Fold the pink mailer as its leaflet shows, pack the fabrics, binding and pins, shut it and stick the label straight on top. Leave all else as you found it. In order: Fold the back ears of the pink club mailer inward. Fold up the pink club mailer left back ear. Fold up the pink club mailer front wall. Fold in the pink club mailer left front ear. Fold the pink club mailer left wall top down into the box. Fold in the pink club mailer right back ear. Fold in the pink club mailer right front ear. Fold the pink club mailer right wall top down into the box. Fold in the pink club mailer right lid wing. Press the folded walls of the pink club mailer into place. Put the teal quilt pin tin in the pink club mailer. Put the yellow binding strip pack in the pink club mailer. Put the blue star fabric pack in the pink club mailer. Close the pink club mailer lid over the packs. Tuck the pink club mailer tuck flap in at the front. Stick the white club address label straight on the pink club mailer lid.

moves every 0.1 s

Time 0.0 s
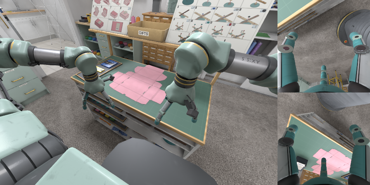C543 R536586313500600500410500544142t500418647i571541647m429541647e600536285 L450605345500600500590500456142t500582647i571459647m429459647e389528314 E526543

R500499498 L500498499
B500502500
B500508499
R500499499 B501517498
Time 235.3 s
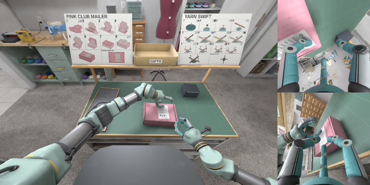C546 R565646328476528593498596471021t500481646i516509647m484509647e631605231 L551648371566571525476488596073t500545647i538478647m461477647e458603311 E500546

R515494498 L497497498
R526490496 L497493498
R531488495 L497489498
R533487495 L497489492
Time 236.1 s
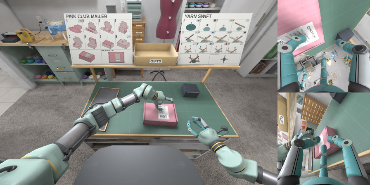C546 R583640326476528593498596471021t500481646i516509647m484509647e640587228 L550645364566571526476488596084t500545647i554472646m461477647e452605310 E500546

L499506483i486505500
L499509492
R501498499500500500500 L499512497
L499510498i497501500
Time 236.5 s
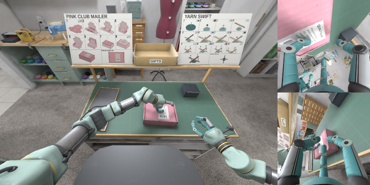C546 R588638325476528593498596471021t500481646i516509647m484509647e642582229 L550648360566571525476488596075t500545647i540477646m461477647e451607308 E500546

hold
L499503499
Li503499501
R500499500 L500498500i504499501
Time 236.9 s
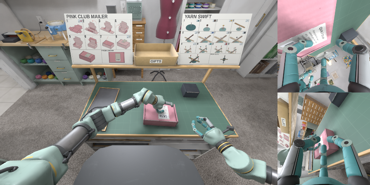C546 R588638325476528593498596471021t500481646i516509647m484509647e642582229 L550649360566571525476488596071t500545647i535478646m461477647e451608308 E500546

L500494500i506499501
L500489500
L499485499i506499501
L498485494i502499500
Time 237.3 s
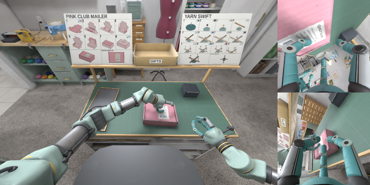C546 R588638325476528593498596471021t500481646i516509647m484509647e642582228 L550647360566571525476488596075t500545647i540477647m461477647e450607308 E500546

L498490484i499500500
L498495474
L497499469
L497502473i499500500
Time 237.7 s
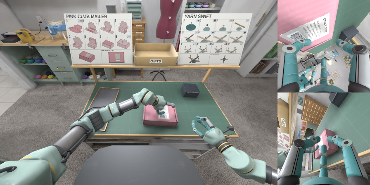C546 R588638325476528593498596471021t500481646i516509647m484509647e642582229 L549645354566571526476488596074t500545647i540477647m461477647e447608308 E500546

L498506483
L499510492
L499512498
L499510499
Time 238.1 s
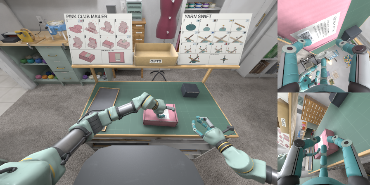C546 R588638325476528593498596471021t500481646i516509647m484509647e642582229 L549647350566571526476488596074t500545647i540477647m461477647e446611305 E500546

hold
hold
hold
L500498499
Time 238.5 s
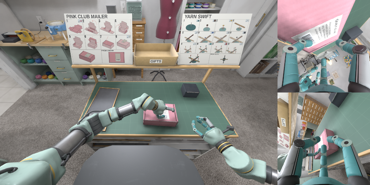C546 R588638325476528593498596471021t500481646i516509647m484509647e642582229 L549649350566571525476488596072t500545647i536478646m461477647e447612305 E500546

L500493499i504499500
L500489499
L499485499
L498486499i501500500
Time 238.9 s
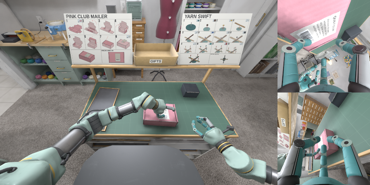C546 R588638325476528593498596471021t500481646i516509647m484509647e642582229 L549646350566571525476488596074t500545647i540477646m461477647e446611306 E500546

Li499500500
hold
hold
hold
R504496498t500497500i503502500m497502500 L494479499t500501500i501500500m499499500
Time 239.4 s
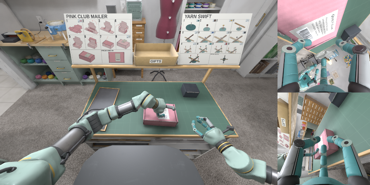C546 R588638325476528593498596471021t500481646i516509647m484509647e642582229 L549645350566571525476488596074t500545647i539477646m461477647e446610306 E500546

R510492497t500496500i504502500m496502500 L487463499t500504500i503498500m496498500
R514490496t500495500i505503500m495503500 L476456499
R516489496 L467465496t500504500i503498500
R516489496t500495500i504503500m496503500 L460475495t500504500i504498500m496498500
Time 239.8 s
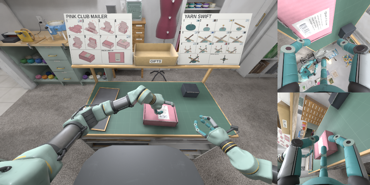C546 R591636325476528593498596471030t500477646i520511646m480512647e644576230 L544635350566571526476488596080t500548647i541476646m458476647e439605310 E500546

R516489496i504502500m497502500 L456481495t500504500
R516489496t500495500i505503500m495503500 L455484495t500505500i505498500m495497500
R516489496 L455484494
R516489496t500495500i505503500m495503500 L456484494t500505500i505497500m495497500
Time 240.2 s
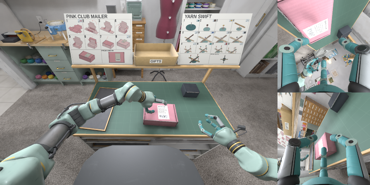C546 R598633323476528593498596471042t500471646i525515647m475515647e646566234 L529628349566571526476488596091t500554647i546474646m454473647e426603309 E500546

R516489496 L456484494
R516488495t500494500i505503500m495502500 L455485495t500505500i505497500m495497500
R516488495t500496500i503502500 L455485494i503498500m497498500
R516488496t500495500i505502500m495503500 L455485494t500505500i505497500m495497500
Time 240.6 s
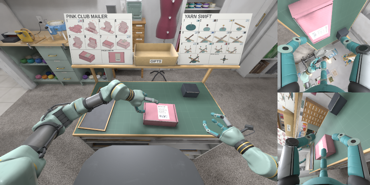C546 R602630322476528593498596471052t500466646i530517647m471517647e647554242 L516624347566571526476488596101t500558647i551471647m449471647e413600305 E500546

R516489496i503502500 L455484494t500503500i502499500m498499500
R516489496t500495500i505503500m495503500 L455484495t500506500i505497500m495497500e462485486
R515489496 L458485495e464485485
R511492497 L470489496e475489489
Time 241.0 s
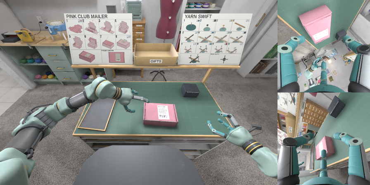C546 R608627321476528593498596471063t500461646i534520647m466520647e646546247 L502619346566571526476488596111t500564647i555468647m445468647e400595301 E500546

Le487494494
L494497498
hold
hold
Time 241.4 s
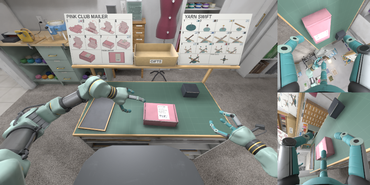C546 R610626321476528593498596471066t500459646i536521647m464521647e646545248 L496617345566571525476488596115t500566647i557467647m443467647e397594299 E500546

R499498498
L499499499
hold
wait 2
L500500499
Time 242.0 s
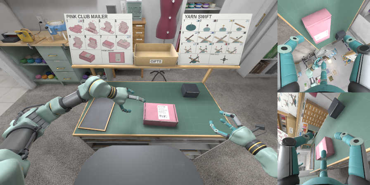C546 R610626321476528593498596471066t500459646i536521647m464521647e646545248 L496617345566571525476488596115t500566647i557467647m443467647e397594299 E500546

hold
hold
hold
hold
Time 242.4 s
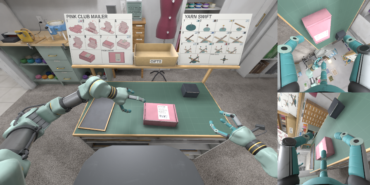C546 R610626321476528593498596471066t500459646i536521647m464521647e646545248 L496618345566571525476488596115t500566647i557467647m443467647e397594299 E500546

hold
hold
hold
hold
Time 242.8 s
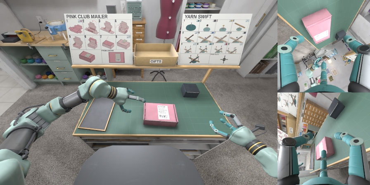C546 R610626321476528593498596471066t500459646i536521647m464521647e646545248 L496618345566571525476488596115t500566647i557467647m443467647e397594299 E500546

done
